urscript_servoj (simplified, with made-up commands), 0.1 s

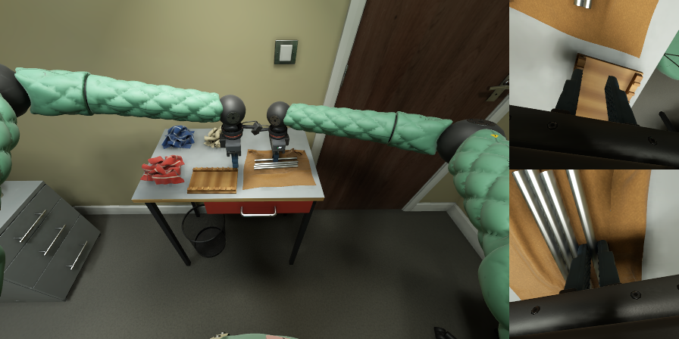R joints 77 34 -91 98 77 -83 -30, 784 -87 815, 0 0 -100, 100 8 0, 11. L joints 94 35 -108 111 87 -75 -10, 699 70 882, 0 0 -100, -100 -7 0, 30. Torso joints 659. Base. Head 0 46. Camera 146 0 1418, 69 0 -73, 0 -100 0
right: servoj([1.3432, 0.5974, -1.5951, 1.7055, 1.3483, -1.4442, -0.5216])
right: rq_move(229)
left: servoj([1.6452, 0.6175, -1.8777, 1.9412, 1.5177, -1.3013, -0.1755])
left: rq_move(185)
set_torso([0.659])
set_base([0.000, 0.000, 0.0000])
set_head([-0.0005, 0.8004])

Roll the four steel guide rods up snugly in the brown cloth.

right: servoj([1.3426, 0.6000, -1.5948, 1.7127, 1.3480, -1.4457, -0.5171])
right: rq_move(255)
